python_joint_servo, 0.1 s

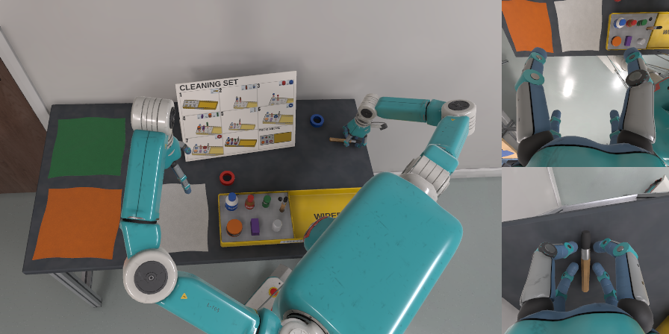R joints -1 81 -30 96 77 -61 -71, 293 -561 816, 0 1 -100, 13 99 1, 36, tips 0 -24 123, 25 0 123, 0 25 123, -25 0 123. L joints 106 45 -61 70 -75 115 -36, 491 174 1302, 0 0 -100, 0 -100 0, 126, tips 0 73 123, 73 0 123, 0 -73 123, -73 0 123. Torso joints 522. Base. Camera 87 436 2167, 27 -41 -87, -75 -66 8
right.servo_j([-0.011, 1.414, -0.524, 1.682, 1.340, -1.058, -1.240])
right.gripper.move(0.036)
right.move_thumb(0.000, -0.024, 0.123)
right.move_index(0.025, 0.000, 0.123)
right.move_middle(0.000, 0.025, 0.123)
right.move_ring(-0.025, 0.000, 0.123)
left.servo_j([1.850, 0.788, -1.071, 1.229, -1.305, 2.005, -0.632])
left.gripper.move(0.126)
left.move_thumb(0.000, 0.073, 0.123)
left.move_index(0.073, 0.000, 0.123)
left.move_middle(0.000, -0.073, 0.123)
left.move_ring(-0.073, 0.000, 0.123)
torso.move(0.522)
base.move(0.000, 0.000, 0.000)

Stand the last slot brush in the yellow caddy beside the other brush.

right.servo_j([-0.012, 1.412, -0.525, 1.679, 1.338, -1.055, -1.241])
